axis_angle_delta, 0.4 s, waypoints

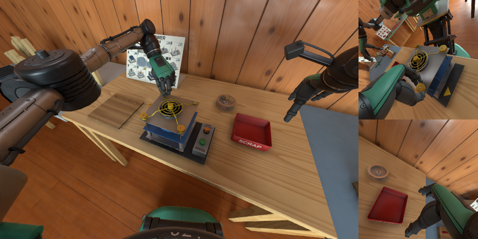R 441 -323 220, 0 0 -100, 82 -57 0, 96, tips 15 -12 123, 21 106 124, 4 106 125, -13 107 122, -28 104 102. L 575 111 168, 1 0 -100, 76 65 1, 22, tips 15 -28 125, 24 -64 125, 6 -64 126, -10 -40 66, -21 -39 59. Base. Head 4 41. Camera 143 6 481, 65 5 -75, 7 -100 -1

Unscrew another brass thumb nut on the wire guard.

right position: 0.0 0.0 0.0
left position: 0.0 0.0 -0.1; rotation: 0.01 0.00 1.00 17.9; gripper: 0.5; thumb: 0.2 -1.5 -0.5; index: -0.1 0.6 -0.2; middle: -0.1 0.7 -0.3; ring: 0.0 0.0 -0.3; little: 0.1 0.0 -0.3
base: 0.0 0.0 0.0
